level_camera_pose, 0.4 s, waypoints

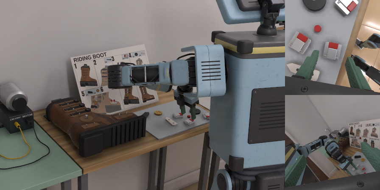R 578 493 1896, -99 7 -14, -11 35 93, 110. L 254 915 1786, 21 96 19, 65 1 -76, 54. Base. Camera 978, 2 42 91, 100 -5 0
R644623724401507486489535593110 L563729697521596519565501424054 B500500500

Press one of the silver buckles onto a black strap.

L564732697521596519565501424054
